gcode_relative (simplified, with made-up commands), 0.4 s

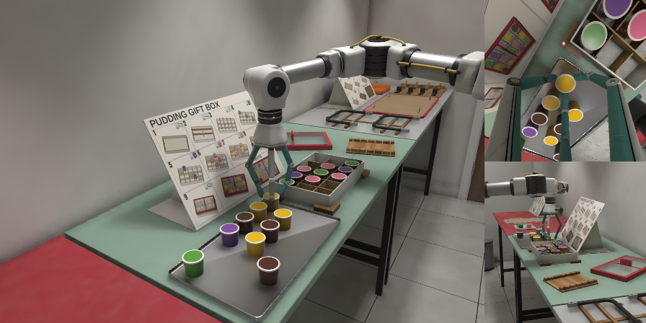R 596 -48 46, 0 0 -100, -100 0 0, 40, tips 0 -26 199, 23 13 199, -23 13 199. Base. Camera 204 710 482, 50 -79 -37, -85 -52 -4

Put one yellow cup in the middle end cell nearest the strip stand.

G91 G1 X-4.0 Y-17.8 Z56.0 A0.4 B0.2 C-1.5 S25.1
